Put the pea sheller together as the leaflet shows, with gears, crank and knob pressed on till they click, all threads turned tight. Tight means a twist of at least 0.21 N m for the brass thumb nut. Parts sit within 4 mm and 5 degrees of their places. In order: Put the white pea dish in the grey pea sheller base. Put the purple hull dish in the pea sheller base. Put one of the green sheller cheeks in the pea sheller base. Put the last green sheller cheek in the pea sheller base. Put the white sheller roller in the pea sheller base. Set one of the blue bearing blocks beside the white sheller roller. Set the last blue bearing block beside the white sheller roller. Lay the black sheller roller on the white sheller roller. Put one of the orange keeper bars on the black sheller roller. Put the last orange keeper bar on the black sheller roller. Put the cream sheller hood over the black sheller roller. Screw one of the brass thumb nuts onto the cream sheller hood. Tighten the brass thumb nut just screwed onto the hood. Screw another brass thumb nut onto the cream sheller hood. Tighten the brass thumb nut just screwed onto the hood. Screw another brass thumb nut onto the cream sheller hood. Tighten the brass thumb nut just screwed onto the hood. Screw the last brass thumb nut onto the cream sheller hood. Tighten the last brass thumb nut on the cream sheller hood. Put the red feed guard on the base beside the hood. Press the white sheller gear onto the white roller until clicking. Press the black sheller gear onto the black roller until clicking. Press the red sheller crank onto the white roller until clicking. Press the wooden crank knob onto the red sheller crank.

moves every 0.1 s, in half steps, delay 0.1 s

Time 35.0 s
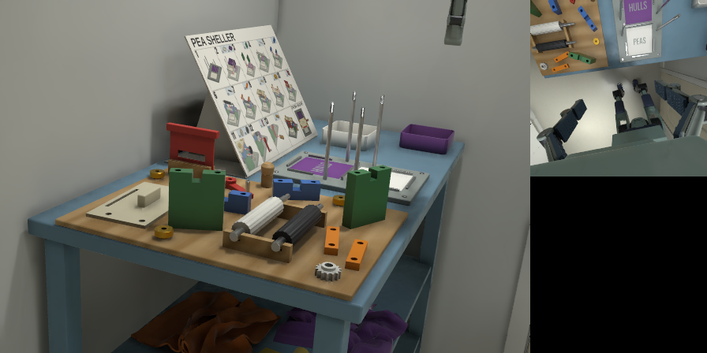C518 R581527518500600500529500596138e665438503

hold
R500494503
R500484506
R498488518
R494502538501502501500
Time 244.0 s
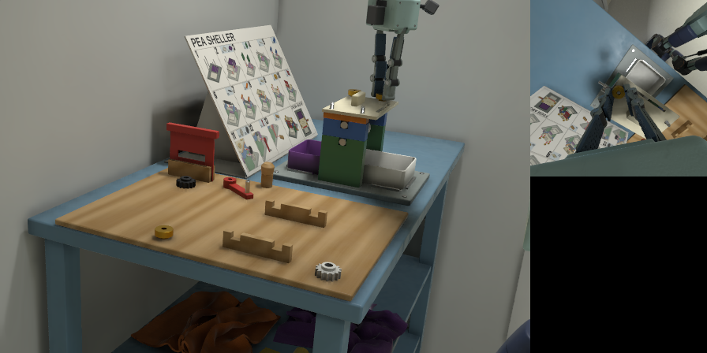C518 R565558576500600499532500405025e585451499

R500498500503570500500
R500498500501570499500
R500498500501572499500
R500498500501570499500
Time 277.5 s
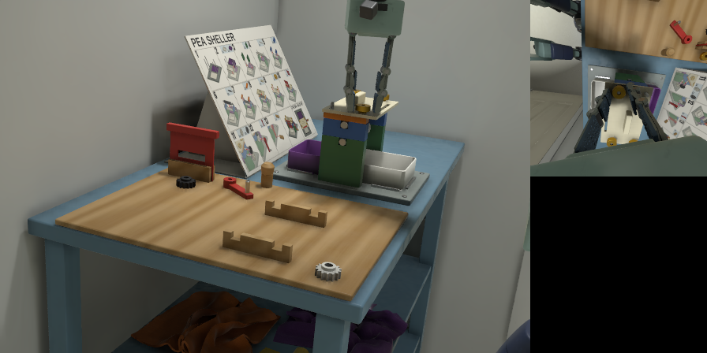C518 R550558541500600501400500501028e605442491

R500500500499540501500
R500500500499560501500
R500500500500570500500
R500500500500570500500
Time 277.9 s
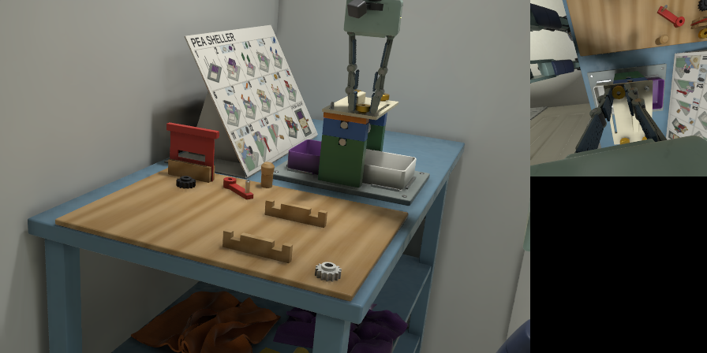C518 R550558541500600500406500534027e605442491

R500500500500568500500
R500500500500566500500
R500500500500568500500
R501500499500570500500
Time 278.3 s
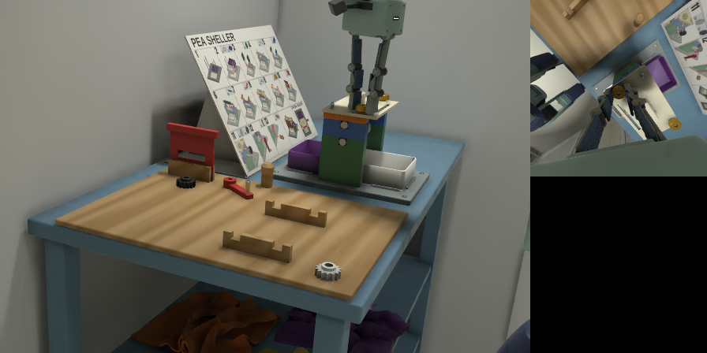C518 R550558541500600500440500580027e603442489

R501500499500568500500
R501500499500566500500
R501500499500566500500
R501500499500568500500
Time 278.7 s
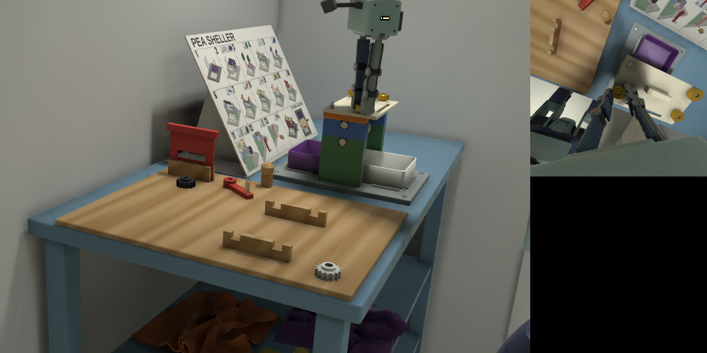C518 R550558541500600500487500599027e602442488

R501500499500570500500
R501500499500568500500
R501500499500568500500
R501500499500568500500
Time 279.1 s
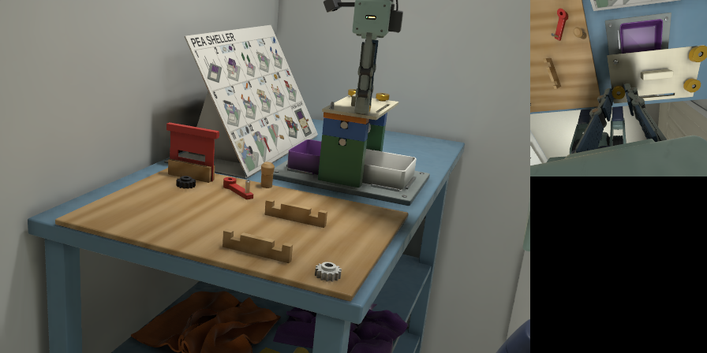C518 R550558541500600500538500593027e601442488

R501500499500570500500
R501500499500568500500
R501500499500568500500
R501500499500566500500
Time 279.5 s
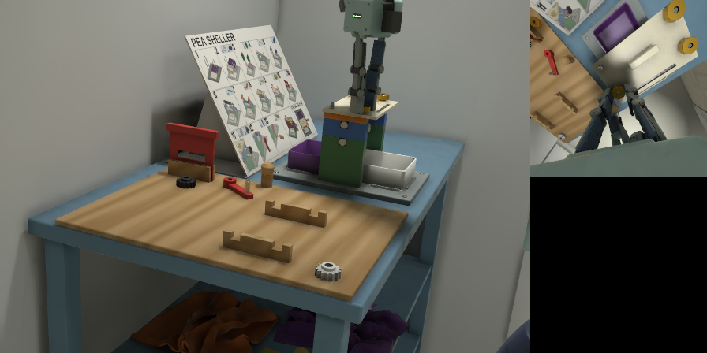C518 R550558541499600500579500562027e600442487

R501500499500568500500e501500501
R501500499500570500500
R501500499500568500500
R501500499500568500500
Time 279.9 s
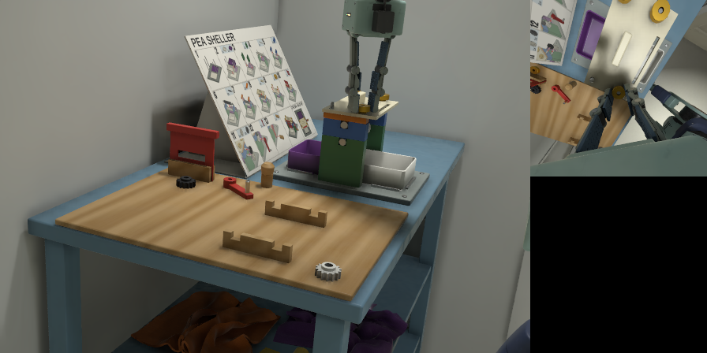C518 R550558541500600500598500520027e600442487

R501500499500568500500
R501500499500568500500
R501500499500568500500
R501500499500568500500
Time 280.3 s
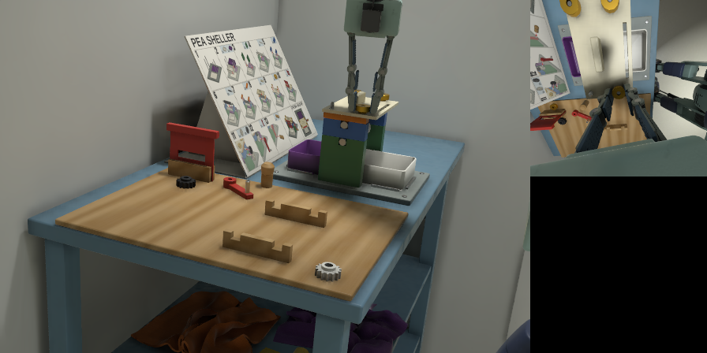C518 R550558541500600500595500470027e599442486

R501500499500568500500
R501500499500568500500
R501500499501568501500
R501500499501568501500
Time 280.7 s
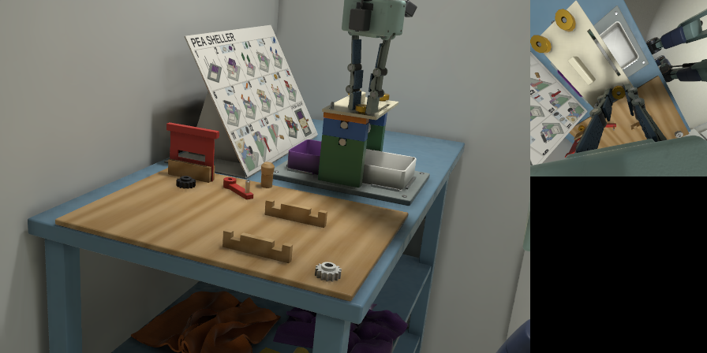C518 R550558541500600500568500426027e598442485

R500500500500568500500
R500500500500568500500
R500500500500568500500
R500500500500568500500
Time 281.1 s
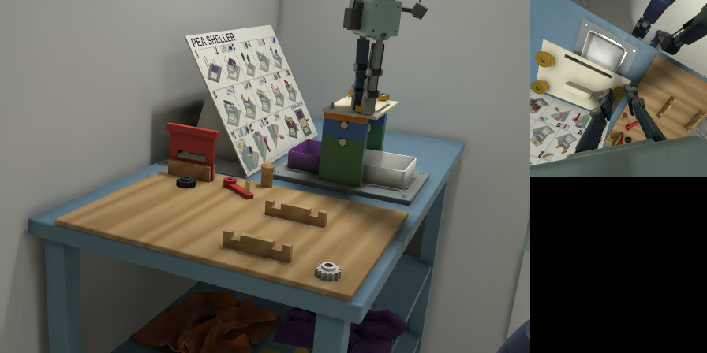C518 R550558541499600500516500401027e596442484

R500500500501566499500
R500500500500558500500
R500500500500534500500
hold
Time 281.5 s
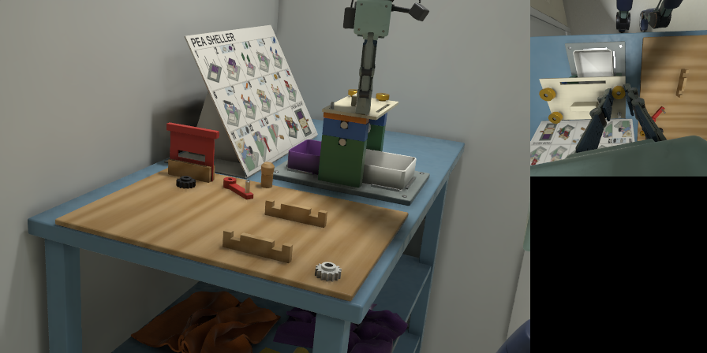C518 R550558541500600500477500403027e595442483

hold
R500500500500490500510
R500500500500476500509
R500500500500444500500
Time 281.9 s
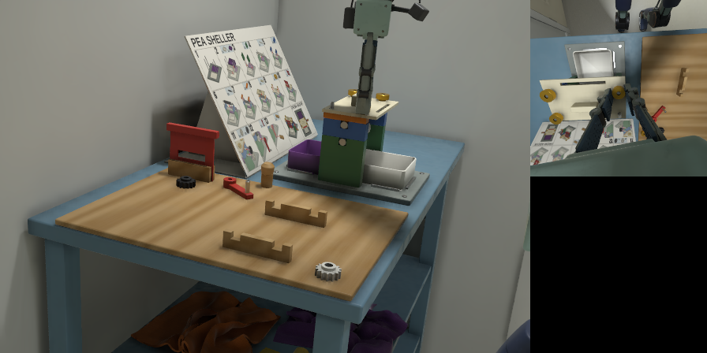C518 R550558541500600500484500401036e596442483

R500500500500414500500
R500500500500402500500
R500500500500398500500
R500500500500398500500
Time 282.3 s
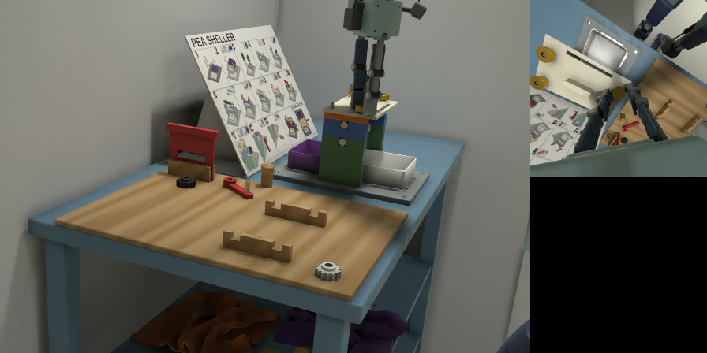C518 R550558541500600500552500414036e597442484

R500500500500400500500
R500500500500400500500
R500500500499400499500
R500500500499398499500
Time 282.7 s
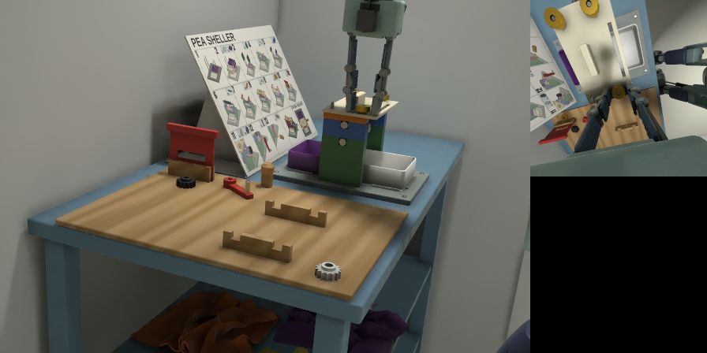C518 R550558541499600500594501465036e598442485

R500500500500400500500
R500500500500398500500
R501500499500402500500
R500500500500416500500
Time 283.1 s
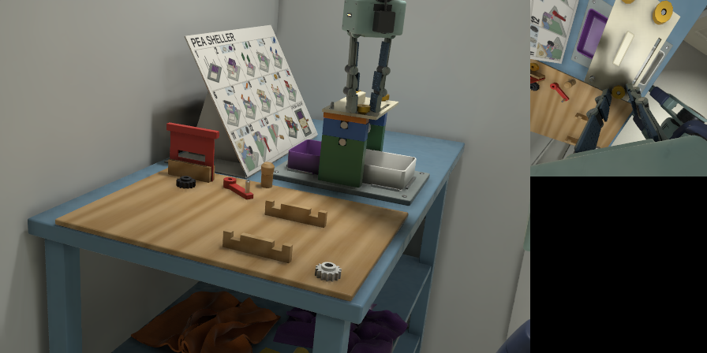C518 R550558541500600500592500540036e599442486

R500500500500438500464
R500500500500474500500
R500500500500508500500
R500500500500538500500
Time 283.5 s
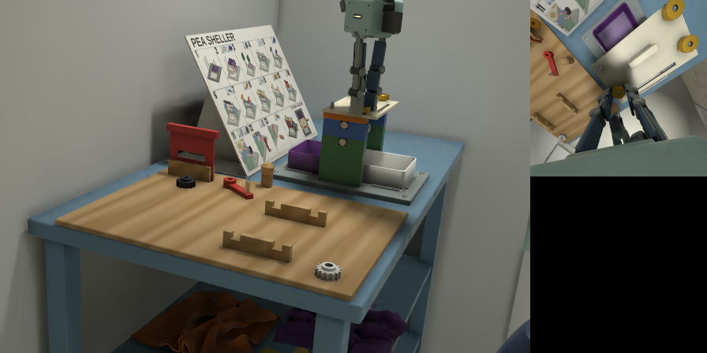C518 R550558541499600500573500568026e600442487

R500500500500558500500
R500500500500566500500
R500500500500566500500
R500500500500566500500
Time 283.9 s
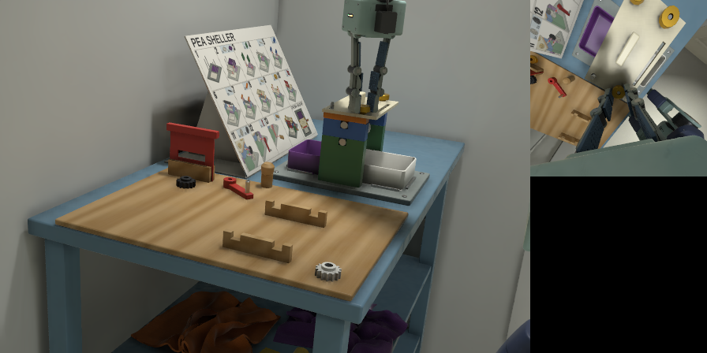C518 R550558541500600500596500526026e599442486

R500500500500488500500
hold
hold
hold
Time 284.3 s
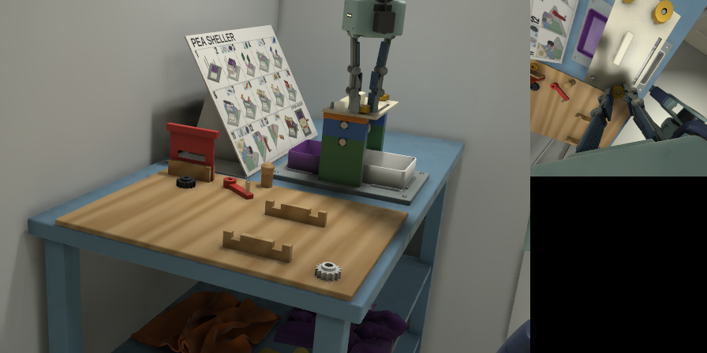C518 R550558541500600500595500531025e599442486

hold
R500500500500506500500
R500500500500514500500
R500500500500518500500
R500500500500518500500
R500500500500516500500
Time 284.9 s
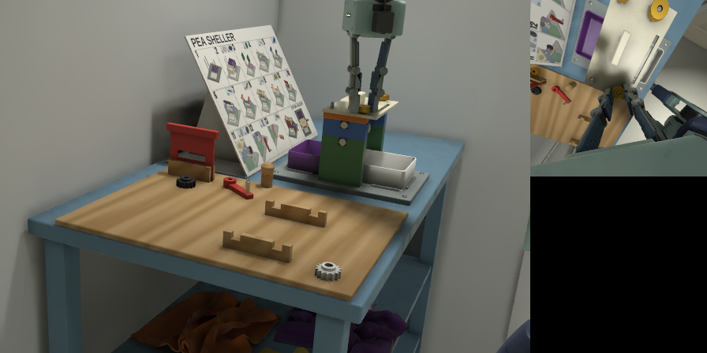C518 R550558541500600500597500523025e599442486

hold
R500500500500506500500
hold
hold
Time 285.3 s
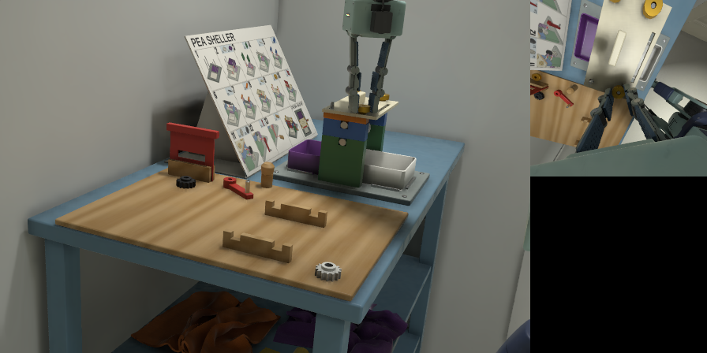C518 R550558541500600500598500518025e599442486

R500500500500504500519
hold
hold
hold
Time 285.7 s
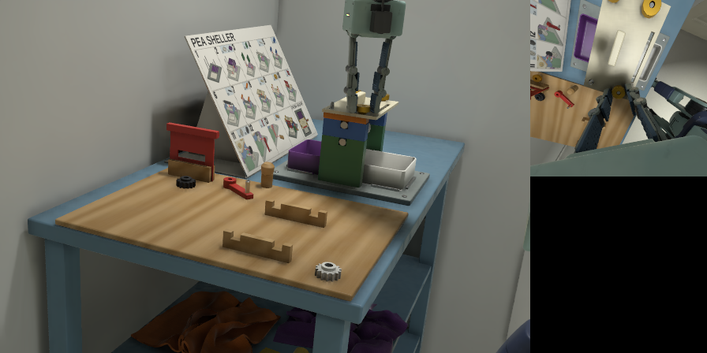C518 R550558541500600500599500517043e599442486

hold
hold
R500492500
R500480500
R493466501500492500500
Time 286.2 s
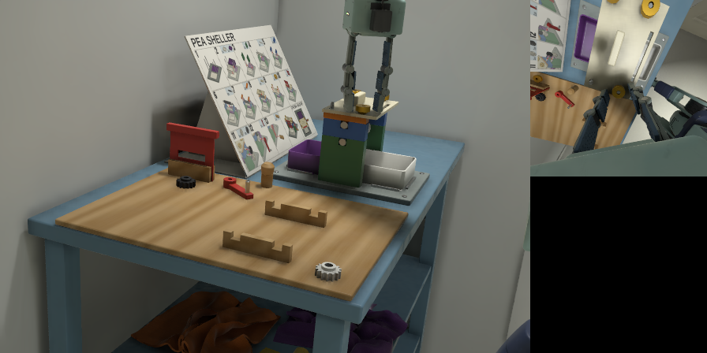C518 R550557541500600500599500517044e599442485

R480456502500480500500
R462464502500464500500
R446486503500448500500
R435504505500438500500
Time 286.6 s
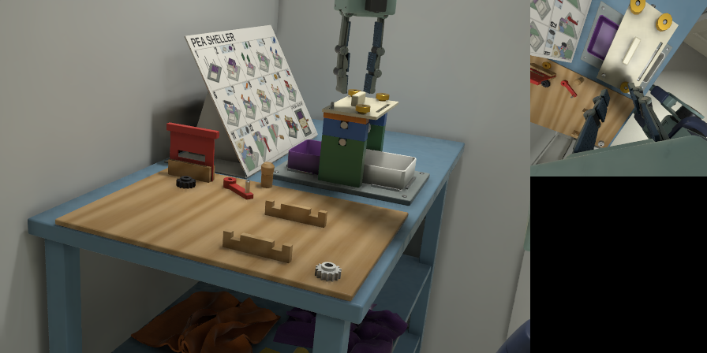C518 R544549541499600500593500536044e600441484

R432510505500432500500
R432510505500432500500
R432510505500432500500
R430510503500432500500
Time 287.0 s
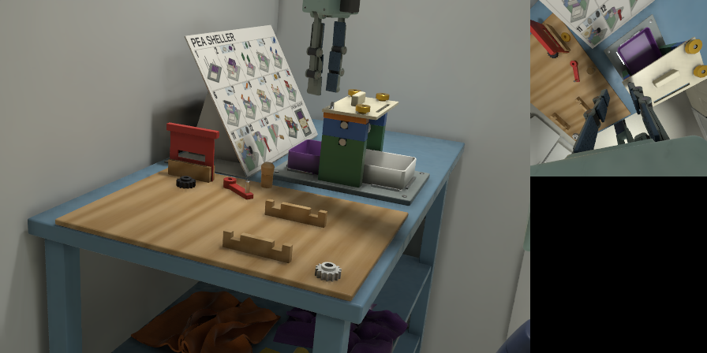C518 R527551543500600500558500581044e590447493

R430510503501432501500
R432510505500434503500
R432510505499430501500
R432510505500430500500
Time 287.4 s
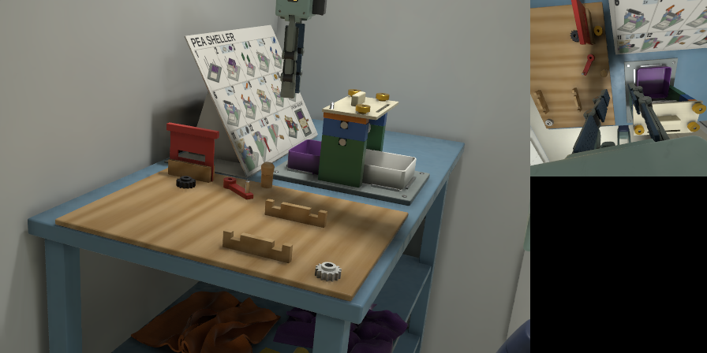C518 R514553543500600500516500599044e583451498

R430510503501432501500
R430510503501434501500
R432510505501432501500
R432512505501432501500
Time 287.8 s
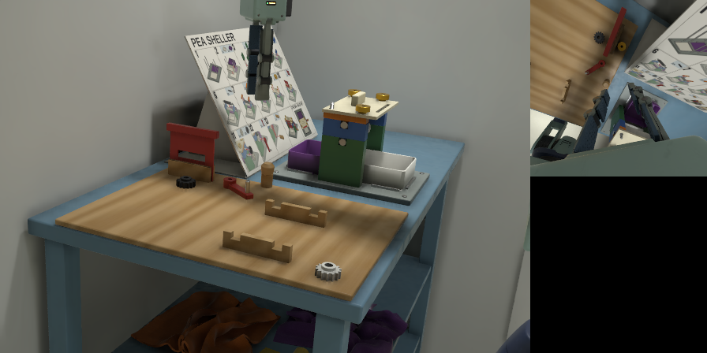C518 R497555544500600500459500591044e572463506

R432514505500430503500
R433524504500434500500
R436538504500438500500
R448552501501450501500
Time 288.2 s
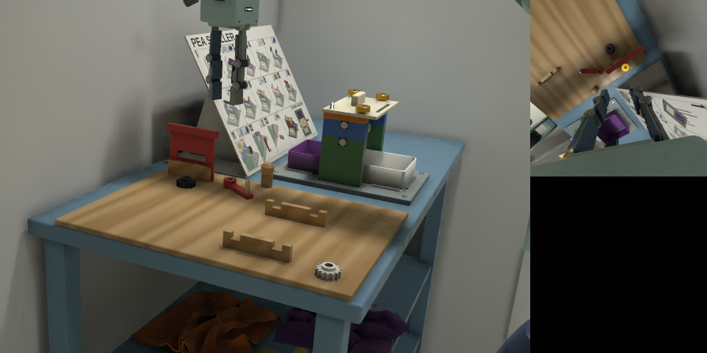C518 R482561545500600499420500560044e561477511

R463562504501462501500
R477566502501476501500
R486570502501486501500
R493568501500492503500
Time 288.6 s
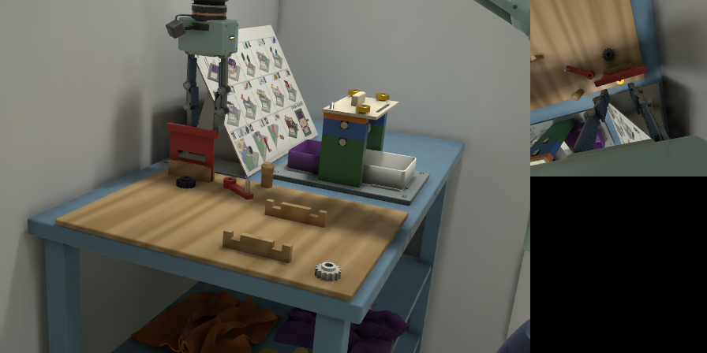C518 R476573545500600500410500543044e556485513

R497562500
R500546500
R500528500
R500512500
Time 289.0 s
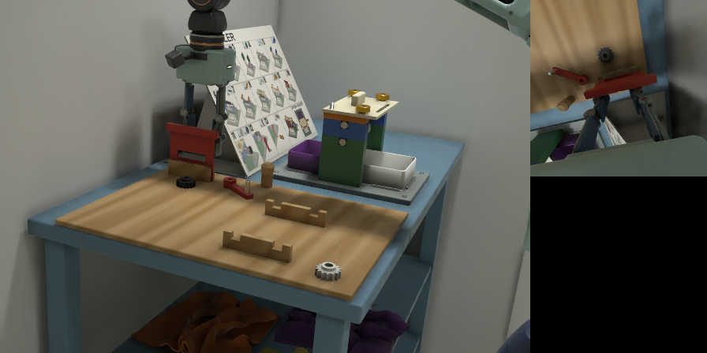C518 R475585545499600499409499540044e554490514

hold
hold
R500500500
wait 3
R501508501
R501518501499500499500
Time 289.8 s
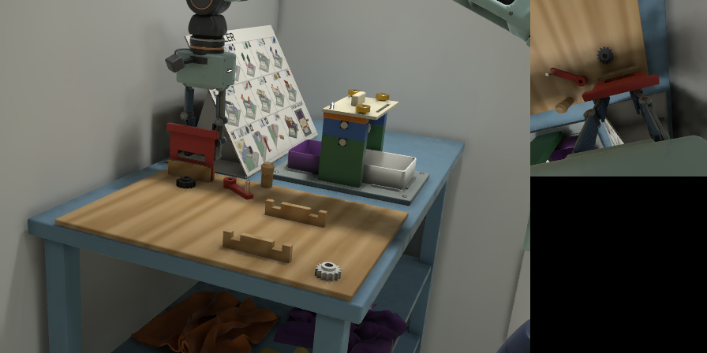C518 R475586545499600500409499541044e554490514

R501528501
R501534501
R501530501
R500518500
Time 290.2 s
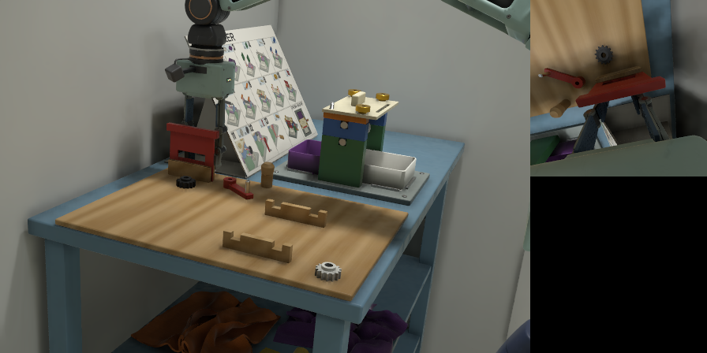C518 R476592546499600499409500541044e553494516

hold
hold
hold
R500500500501500499460
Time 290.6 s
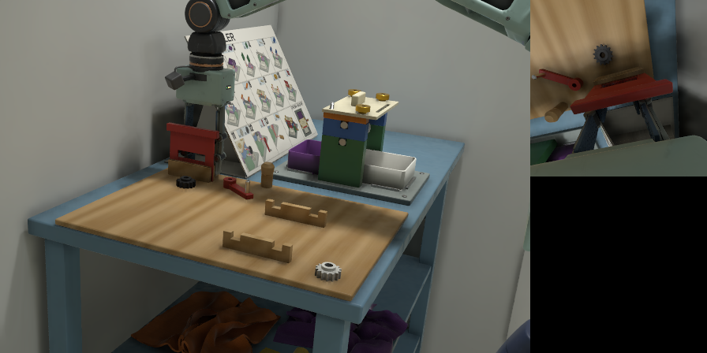C518 R476594546499600499409500541044e553495515

R500500500501500499460
R500502500500500500460
R500502500500500500467
hold
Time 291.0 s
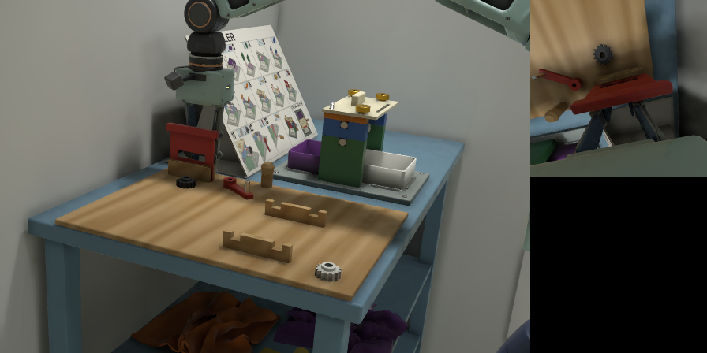C518 R476594546500600500409500541027e552495515

hold
hold
hold
R500488500
R500470500
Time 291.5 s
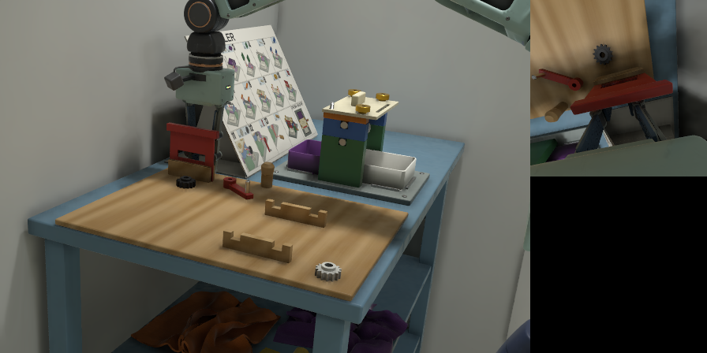C518 R476594546500600500409500541027e552494515

R503442500
R508418500499496501500
R523404501500490500500
R540402502500484500500
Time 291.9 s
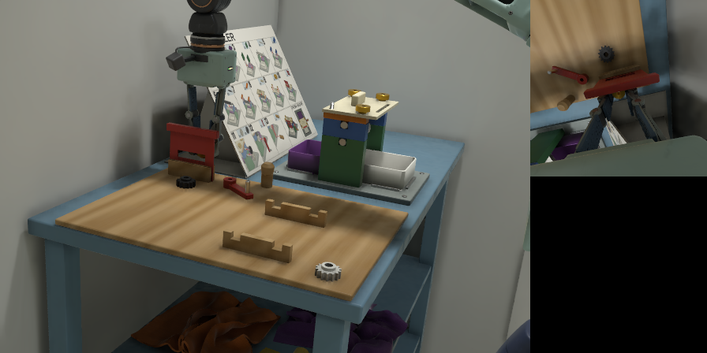C518 R476582546499600500408499539027e555489514

R561410502499474499500
R581428503499464499500e575428508
R593446502499458499500e586426506
R605460503499454499500
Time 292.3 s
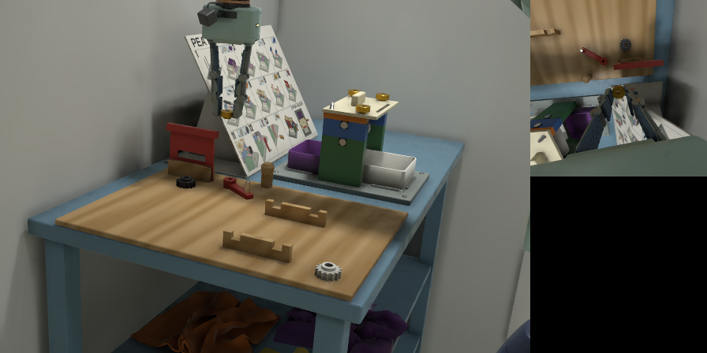C518 R489563546499600500402499521027e568472514

R605466503499454499500
R607468503499452499500
R605468503499454499500
R599470502500456497500
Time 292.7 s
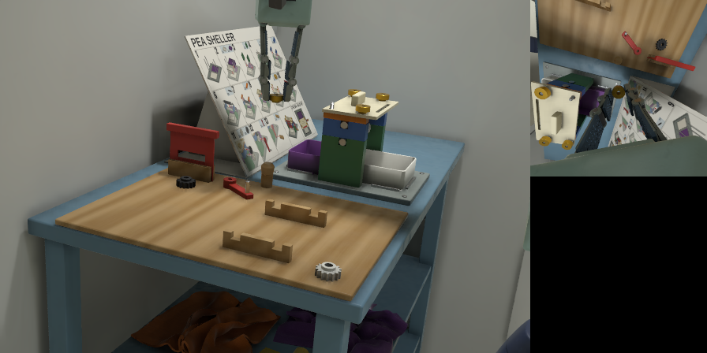C518 R515555547499600501402499481027e592454511

R585474502500462497500
R571480501499468499500
R552494501499476499500
R534508502499484499500
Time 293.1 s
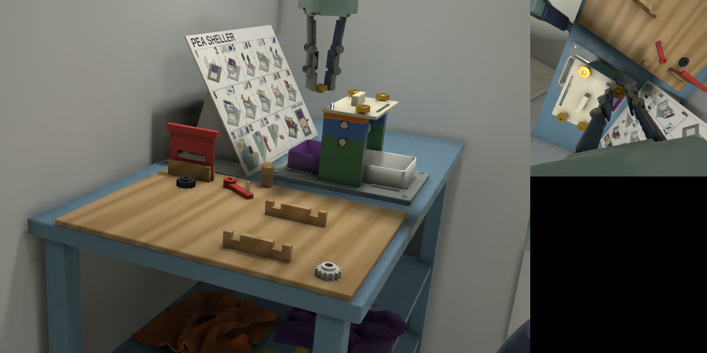C518 R531550547499600501409500458027e602449506

R517512501
R504510502499498499500
R500506500
hold
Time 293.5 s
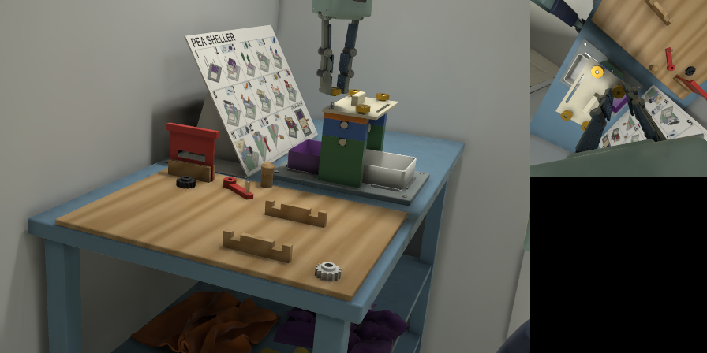C518 R536552547500600500413500451027e604448505

hold
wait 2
R500502500
R499508499501500501500
R499510499
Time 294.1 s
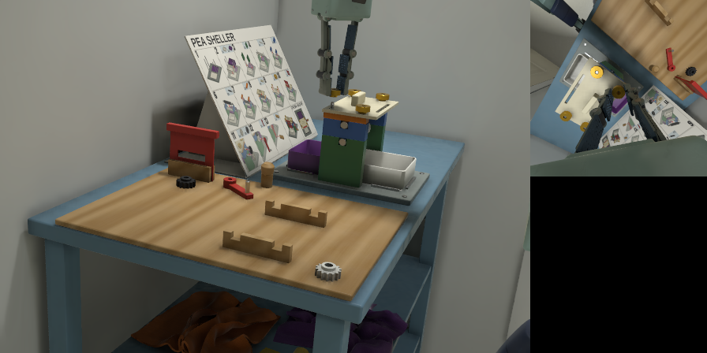C518 R536552547500600500413500451027e604448505

R499510499
R500510500
R500510500
R500510500
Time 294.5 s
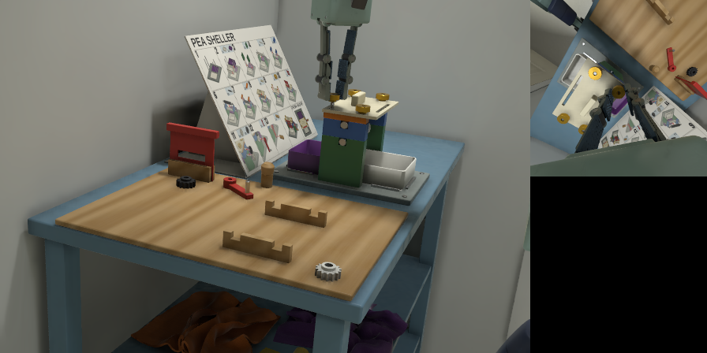C518 R536555547500600501413500451027e604448506

R500512500
R500510500
R499508499
R499508499
